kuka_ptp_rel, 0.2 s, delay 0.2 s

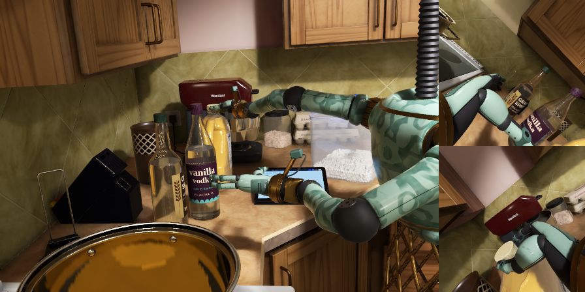R joints 106 31 -51 44 47 15 84, 487 -660 1197, 90 -43 -10, -43 -90 0, 26, tips 12 12 105, 12 64 105, 5 36 55. L joints 69 17 84 104 -27 55 8, 456 -120 1120, 31 -95 0, -95 -31 0, 81, tips 13 31 89, 18 -110 90, 4 -110 91. Torso joints 786. Camera 514 840 1448, -2 -97 -26, -100 4 -7

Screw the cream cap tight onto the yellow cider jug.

R: PTP_REL {A1 0.25, A2 2.12, A3 10.57, A4 -6.38, A5 15.97, A6 8.70, A7 -25.47}
R: GRIP(10.7)
R: SET_middle({middle_x 0.0, middle_y 0.5, middle_z -1.1})
L: PTP_REL {A1 -0.02, A2 0.11, A3 0.03, A4 -0.24, A5 -0.07, A6 -0.30, A7 0.19}
